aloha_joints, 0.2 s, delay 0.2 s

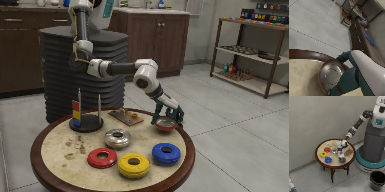R joints 31 29 86 50 -70 -36, 572 -357 551, 1 1 -100, 85 53 1, 92, tips 14 -9 124, 23 98 126, 7 98 126, -10 43 56, -22 42 51. Torso joints 138. Base. Camera 755 -1259 1030, -28 88 -38, 94 33 6
[0.533, 0.506, 1.496, 0.874, -1.218, -0.629, 0.96, 0.014, -0.009, 0.124, 0.023, 0.098, 0.126, 0.007, 0.098, 0.126, -0.010, 0.043, 0.056, -0.022, 0.042, 0.051, 0.138, 0.000, 0.000, 0.000]

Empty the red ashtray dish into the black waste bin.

[0.595, 0.496, 1.326, 0.881, -1.141, -0.709, 0.81, 0.015, 0.012, 0.128, 0.023, 0.086, 0.127, 0.006, 0.088, 0.126, -0.011, 0.042, 0.056, -0.021, 0.042, 0.051, 0.138, 0.000, 0.000, 0.000]
